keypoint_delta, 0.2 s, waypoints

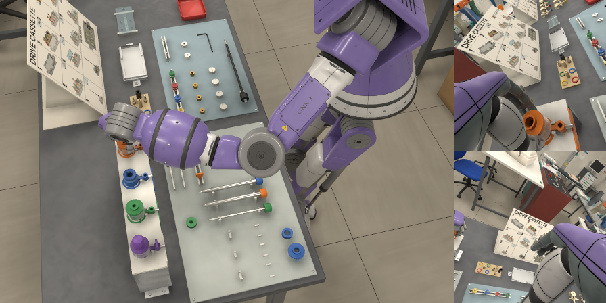R -59 661 953, 0 100 0, -99 0 11, 96, tips 15 -12 123, 21 106 124, 4 106 125, -13 107 122. L -256 985 713, 0 100 -1, 56 -1 -83, 33, tips 15 -22 124, 23 -70 125, 6 -69 125, -10 -42 56. Base. Camera 1141, 0 82 57, 100 0 0

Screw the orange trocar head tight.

R500500500 L500500499475500508525500497t501478495i499512497m500510497r500500500 B500500500
